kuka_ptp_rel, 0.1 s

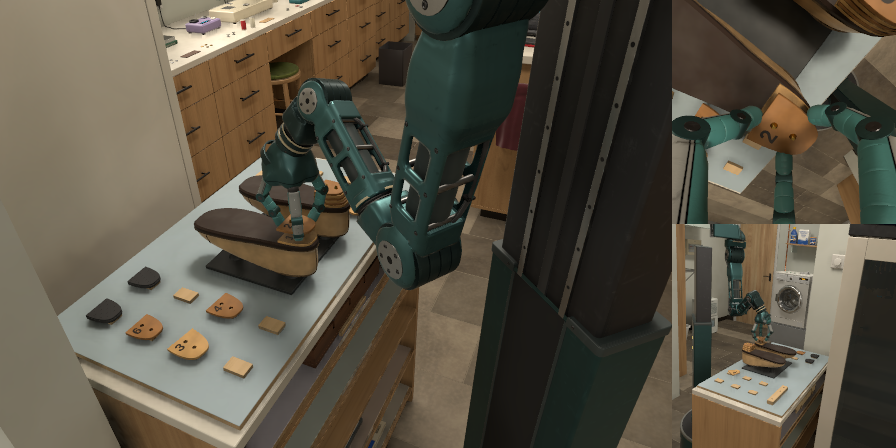R joints 78 4 122 23 -93 150, 191 -330 145, 0 1 -100, -76 65 1, 49, tips 0 -32 152, 29 17 152, -29 17 152. Torso joints 832. Base. Camera 351 427 664, -24 -79 -57, -94 33 -5

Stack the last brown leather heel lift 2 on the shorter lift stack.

PTP_REL {A1 0.34, A2 -0.56, A3 -0.93, A4 0.55, A5 1.40, A6 -0.69}
GRIP(34.7)
